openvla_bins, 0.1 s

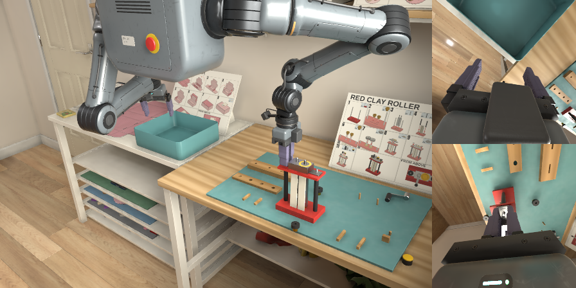R 225 52 1260, 7 90 44, 65 -38 66, 17. L -233 -130 1612, 13 76 64, 98 1 -21, 94. Base. Camera 783, -7 -90 -43

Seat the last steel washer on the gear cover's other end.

128 128 128 128 128 128 87 128 128 128 128 128 128 255 128 128 128
